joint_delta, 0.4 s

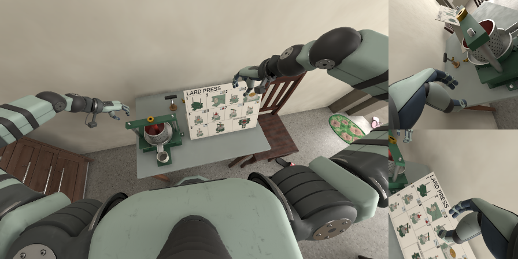R joints 143 66 55 126 59 -4 -53, 447 -237 349, 0 0 -100, 91 42 0, 41, tips 13 13 105, 20 66 106, 6 65 105, -8 34 55. L joints 110 61 47 91 29 -25 -110, 509 305 173, 2 0 -100, -51 86 -1, 35, tips 12 -15 105, 20 -63 105, 6 -63 105, -8 -34 56. Torso joints 826. Base. Head -8 64. Camera 111 -4 738, 43 -6 -90, -14 -99 0

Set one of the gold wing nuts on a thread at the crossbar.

R501496501501501499504501t500500500i500500500m500500500r500500499 L500502499499500498498499t500500500i500500500m500500499r500500500 B579425575 E500499
